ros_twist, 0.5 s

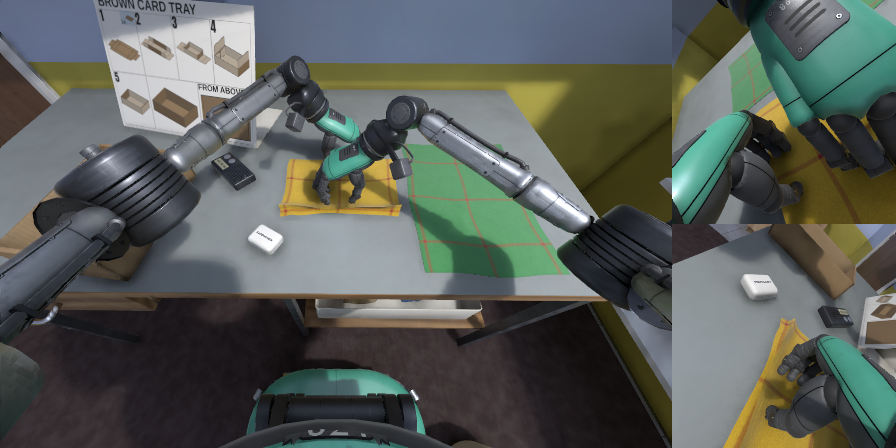R 522 -8 798, 0 1 -100, 1 100 1, 40, tips 15 20 124, 21 75 126, 4 74 125, -12 75 122, -28 77 109. L 635 -15 798, 0 0 -100, 2 100 0, 39, tips 15 -19 125, 21 -74 126, 3 -74 126, -13 -75 121, -27 -77 109. Base. Head 0 44. Camera 167 0 1218, 56 0 -83, 0 -100 0

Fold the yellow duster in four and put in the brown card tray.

right_twist: {linear: {x: 0.001, y: 0.001, z: -0.004}, angular: {x: 0.03, y: 0.00, z: 0.00}}
right_gripper: {position: 0.040}
right_thumb: {thumb_x: 0.000, thumb_y: 0.000, thumb_z: 0.000}
right_index: {index_x: 0.000, index_y: 0.000, index_z: 0.000}
right_middle: {middle_x: 0.000, middle_y: 0.000, middle_z: 0.000}
right_ring: {ring_x: 0.000, ring_y: 0.000, ring_z: 0.000}
right_little: {little_x: 0.000, little_y: 0.000, little_z: 0.000}
left_twist: {linear: {x: 0.001, y: 0.000, z: -0.006}, angular: {x: -0.03, y: 0.00, z: 0.00}}
left_gripper: {position: 0.040}
left_thumb: {thumb_x: 0.000, thumb_y: 0.000, thumb_z: 0.000}
left_index: {index_x: 0.000, index_y: 0.000, index_z: 0.000}
left_middle: {middle_x: 0.000, middle_y: 0.000, middle_z: 0.000}
left_ring: {ring_x: 0.000, ring_y: 0.000, ring_z: 0.000}
left_little: {little_x: 0.000, little_y: 0.000, little_z: 0.000}
cmd_vel: {linear: {x: 0.000, y: 0.000}, angular: {z: 0.000}}
head: {pan: 0.00, tilt: 0.00}
